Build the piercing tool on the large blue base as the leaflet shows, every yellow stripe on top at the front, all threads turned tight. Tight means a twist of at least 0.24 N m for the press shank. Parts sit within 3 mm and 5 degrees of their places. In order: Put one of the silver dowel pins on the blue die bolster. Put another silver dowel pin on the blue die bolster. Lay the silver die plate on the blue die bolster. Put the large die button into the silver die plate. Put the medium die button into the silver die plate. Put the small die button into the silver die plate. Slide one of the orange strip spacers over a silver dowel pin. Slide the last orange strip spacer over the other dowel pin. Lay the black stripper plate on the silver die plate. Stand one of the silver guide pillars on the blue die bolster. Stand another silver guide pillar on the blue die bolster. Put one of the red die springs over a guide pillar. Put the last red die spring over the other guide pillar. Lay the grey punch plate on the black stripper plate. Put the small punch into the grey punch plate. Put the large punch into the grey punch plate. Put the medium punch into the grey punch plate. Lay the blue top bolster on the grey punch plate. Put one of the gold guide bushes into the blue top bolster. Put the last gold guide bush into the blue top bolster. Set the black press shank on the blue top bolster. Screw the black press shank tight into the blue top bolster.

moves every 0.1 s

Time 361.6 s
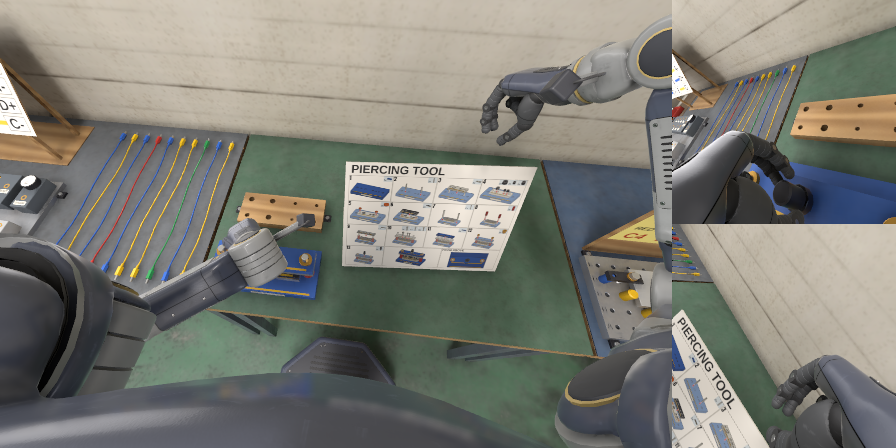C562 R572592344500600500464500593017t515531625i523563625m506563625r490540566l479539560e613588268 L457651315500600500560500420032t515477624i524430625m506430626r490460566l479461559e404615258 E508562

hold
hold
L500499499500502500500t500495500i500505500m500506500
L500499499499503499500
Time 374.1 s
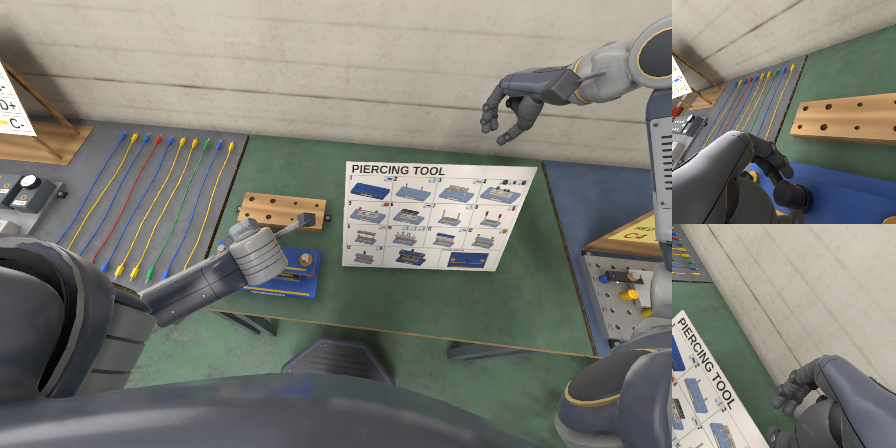C562 R572592344500600500464500593017t515531625i523563625m506563625r490540566l479539560e613588268 L458651315500600499559500420033t515477624i523429625m506430625r490460566l478461559e404614260 E508562

L500500499501502500500t500495500i500504500m500505500
L500500499501503500500
L499500499500504500500t500495500i500504500
L499500498500506499500t500496500i500504500m500505500
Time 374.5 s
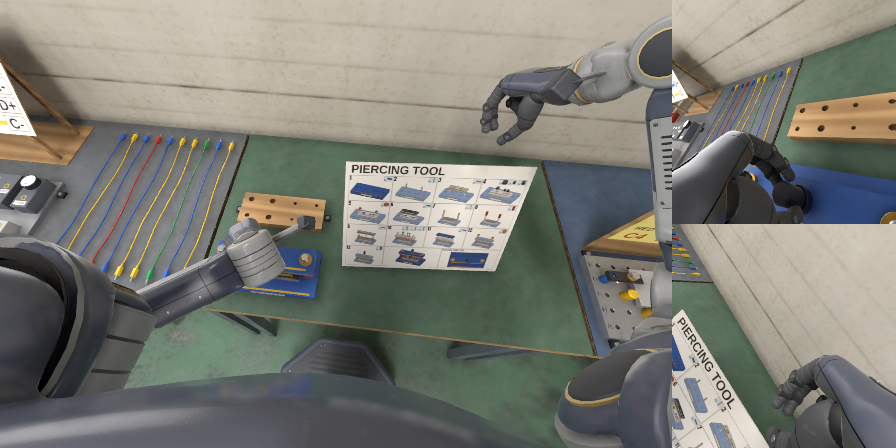C562 R572592344500600500464500593017t515531625i523563625m506563625r490540566l479539560e613588268 L458651315500600500555500417024t515472624i523433625m506435625r490460566l478461560e402613260 E508562

L499499499500511499500t500496500i500504500
L500499499500517500500t500501500i500504500m500505500
L500500499501525500500i500504500m500499500
L500500499500533500500i500505500
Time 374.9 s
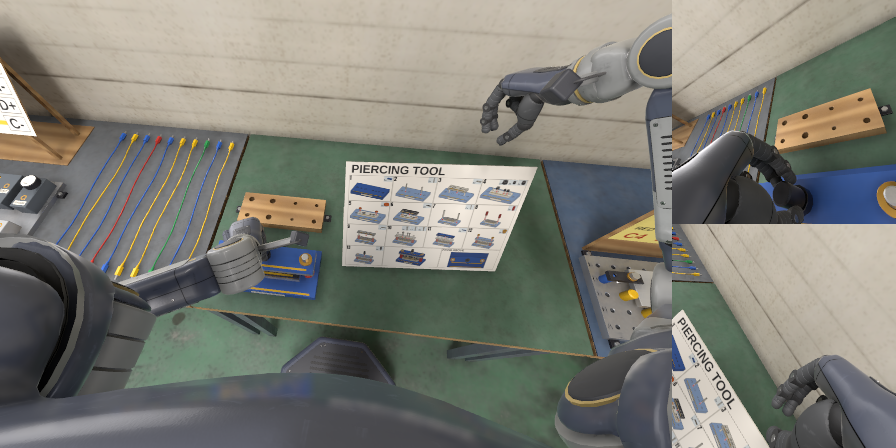C562 R572592344500600500464500593017t515531625i523563625m506563625r490540566l479539560e613588268 L458651315500600500526501404021t515473625i524438625m506437626r490460566l478461560e392603261 E508562

L500500499500541500500t500493499i500501500m500503499
L500500498500544499500t501486497i499502499m500507498r500500497l501500498
L499499498500538499500t501482495i499504498m500508497
L499499499500529499500t500485496i499506498r500500497l501500497
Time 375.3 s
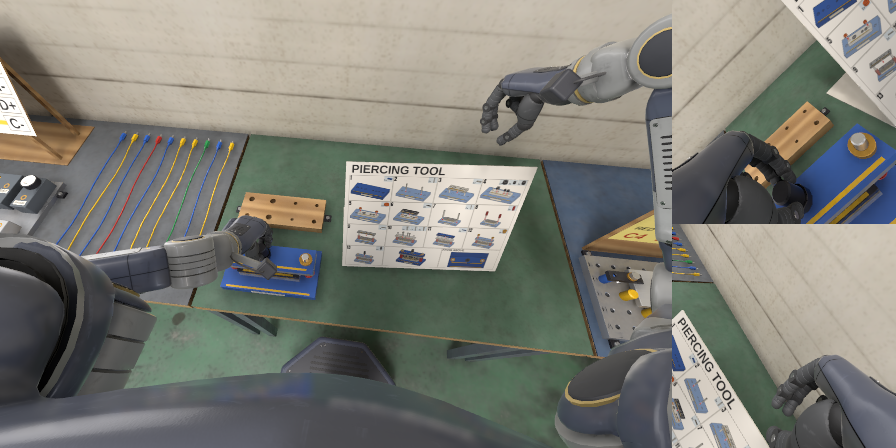C562 R572592344500600500464500593017t515531625i523563625m506563625r490540566l479539560e613588268 L458652315500600500468500405018t517470624i524437625m506438625r490460563l479461558e379577266 E508562

L500499500500516499500t498486496i499508498m500508497r500500497l501500497
hold
Lt498488497i499506498m500507498r500500497l500500498
Lt498490497i499504498m500506498r500500497l500500498
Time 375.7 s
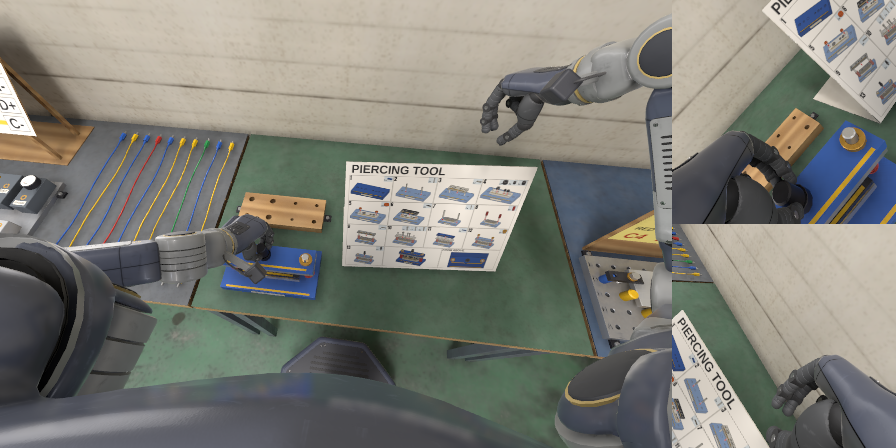C562 R572592344500600500464500593017t515531625i523563625m506563625r490540566l479539560e613588268 L458652315500600500460500408018t517470625i524438625m506438626r490460560l479461555e377570268 E508562

Lt498492498i500503499m500504499r500500498
L500499499500498500500t499497499i500501500m500502499r500500501l501500500
L500499499500495500500t500501500i500499501m500499500l500500502
L500499499500490500500t500502500i500498500m500498500
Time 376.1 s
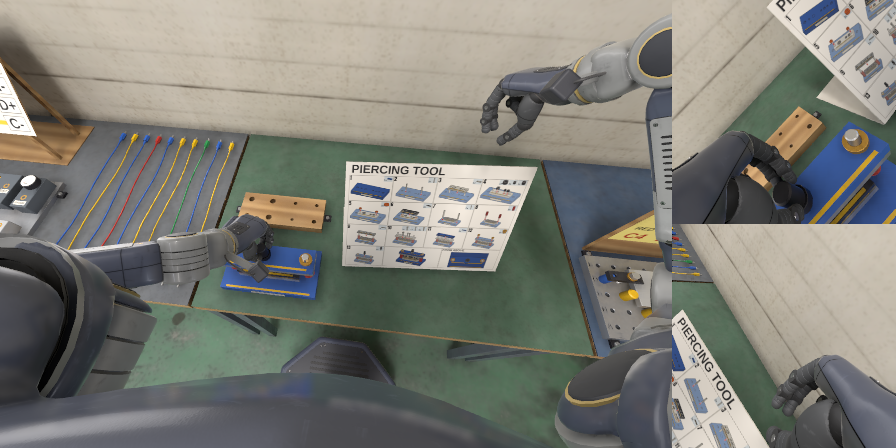C562 R572592344500600500464500593017t515531625i523563625m506563625r490540566l479539560e613588268 L458651315500600500465500406021t517472625i524437626m506437626r490460561l479461555e377572267 E508562

L500499499500483500500t500503500i500497500m500497500l500500501e506526493
L500499499500473500500t500504500i500496500m500496500
L500500499500466501500t499505500i500494500m500494500r500500502l501500502
L500500498500466501500t499503500r500499503l500500502
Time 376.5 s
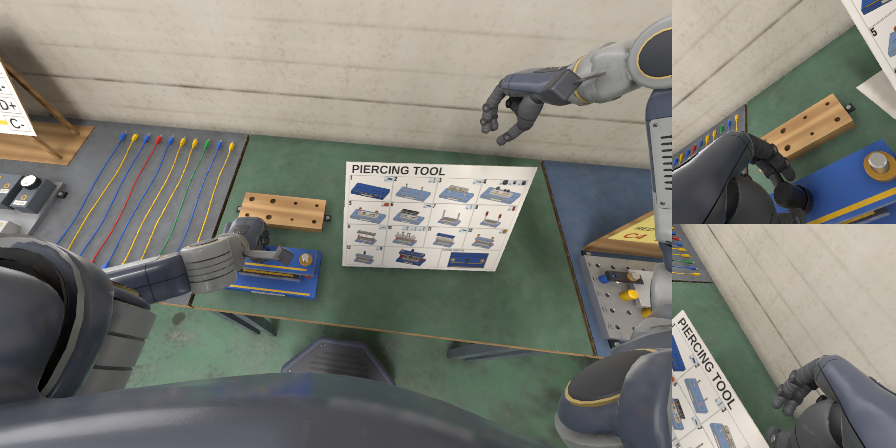C562 R572592344500600500464500593017t515531625i523563625m506563625r490540566l479539560e614588268 L458651315501600500507500400031t516477625i524431626m506431626r490460562l479461556e383589262 E508562

L500499498500471501500t499501500r500499503
L500500498500483501500r500500502l500500502
L500500499500494501500r500500502
Ll500500502
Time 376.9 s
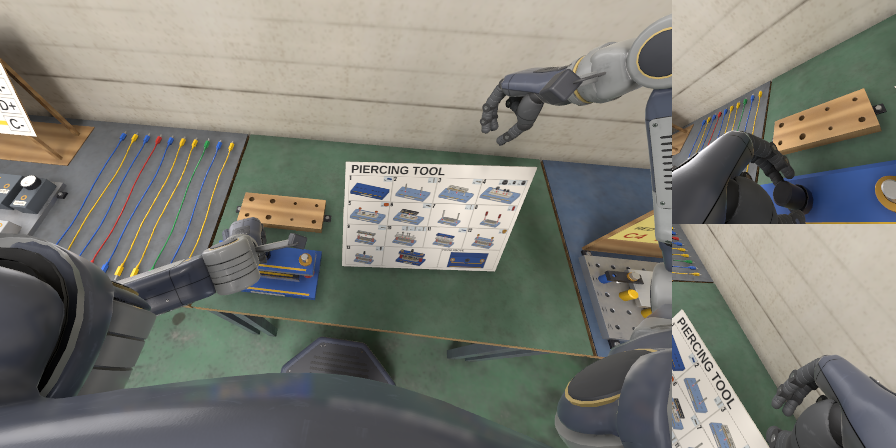C562 R572592344500600500464500593017t515531625i523563625m506563625r490540566l479539560e613588268 L457651315500600500529500404033t516477625i524430626m506430626r490460565l479461559e391602261 E508562

hold
Lr500500501
hold
L500500498500501500500t499494500i500506500m500506500
L500500499500502500500
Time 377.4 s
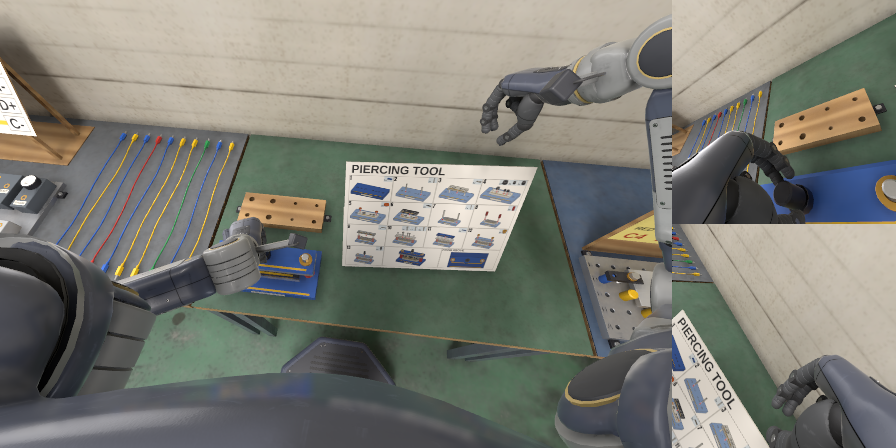C562 R572592344500600500464500593017t515531625i523563625m506563625r490540566l479539560e613588268 L457651315500600500528500404030t515476625i524431626m506431626r490460566l478461560e391602261 E508562

L500500499500504500500t500494500i500506500m500506500
L500500499500505499500t500495500i500506500m500506500
L499500499500508499500t500500499i500506500m500506500
L500500498500514500500t500498499i500502499m500502499
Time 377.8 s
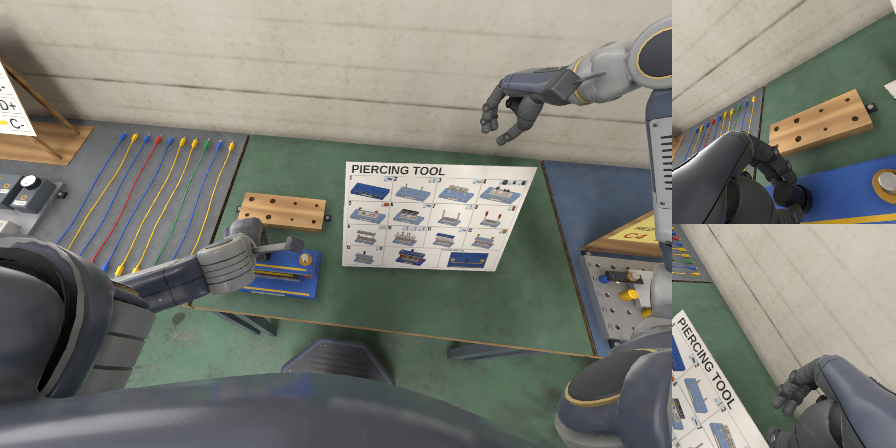C562 R572592344500600500464500593017t515531625i523563625m506563625r490540566l479539560e613588268 L457651315500600500520500402020t515472625i524438626m506437627r490460566l478461560e388598261 E508562

L500501498500522500500t500492498i499503499m500503498r500500499l501500499
L501501498500530500500t500486497i499505498m500505497r500500497l501500497
L500500498500533500500t501483496i498507498m500507497e478445514
L500500499500531499500i499508497r500500497
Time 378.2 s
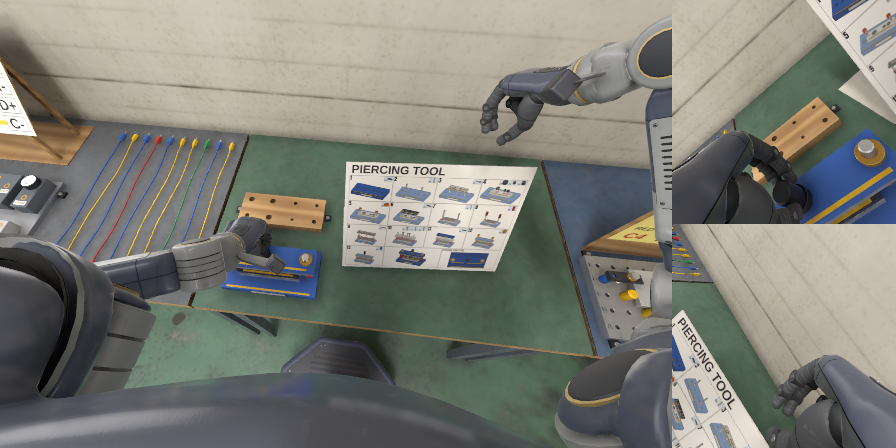C562 R572592344500600500464500593017t515531625i523563625m506563625r490540566l479539560e613588268 L458652315499600500479500402018t516470624i524437626m506437626r490460564l479461557e379580265 E508562

L500500499500521499500t500486496r500500497l501500498
L500499499500509499500l501499498
Lt499490497i498506499m500505498r500500497l501499498
Lr500500497l500500498
